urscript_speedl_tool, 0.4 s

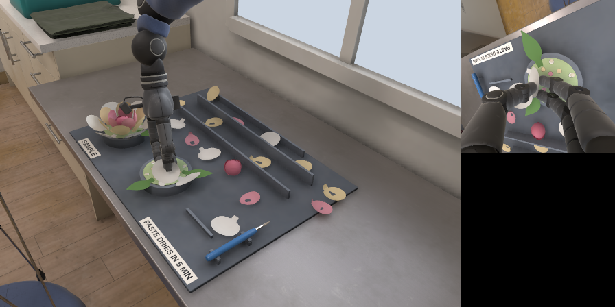R -137 560 718, 12 93 -34, -30 36 88, 0, tips 0 -13 175, 15 9 178, -15 6 177. Base. Camera 634, 2 60 80, 100 -3 0

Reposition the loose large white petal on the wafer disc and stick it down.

speedl(in_tool([-0.001, -0.019, -0.014, 0.00, 0.00, 0.00]), a=5)
rq_move(254)
set_thumb([0.000, 0.000, 0.000])
set_index([0.000, 0.000, 0.000])
set_middle([0.000, 0.000, 0.000])
set_base([0.000, 0.000, 0.000])
